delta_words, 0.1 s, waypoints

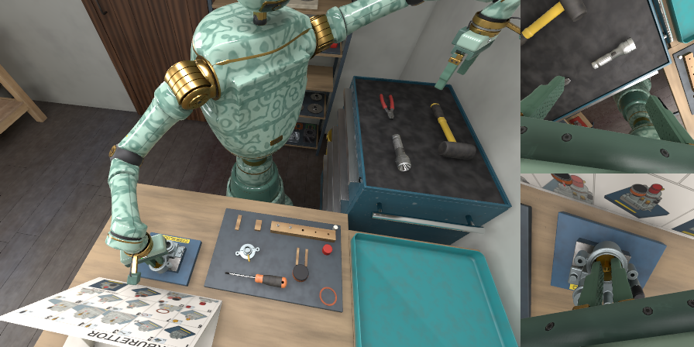R -320 770 242, 0 100 0, -94 0 -34, 12. L 535 391 631, 0 100 0, -80 0 -61, 110. Base. Camera 867, 0 80 60, 100 0 0

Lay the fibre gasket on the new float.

R up 13 tipaway 0 open 1 L right 0 tipaway 0 B500500500
